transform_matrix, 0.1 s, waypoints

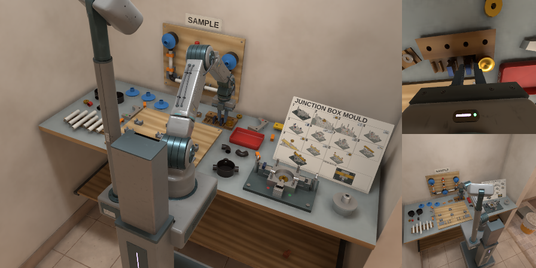R 643 51 891, 0 -1 -100, 0 -100 1, 22. Base. Camera -770 -467 1868, 74 33 -58, 43 -90 4
matrix: 1.000 -0.005 -0.005 0.643 -0.005 -1.000 -0.005 0.051 -0.005 0.005 -1.000 0.891; gripper: 0.022
base: 0.000 0.000 0.000

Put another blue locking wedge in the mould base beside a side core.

matrix: 1.000 -0.004 -0.004 0.643 -0.004 -1.000 -0.005 0.051 -0.004 0.005 -1.000 0.893
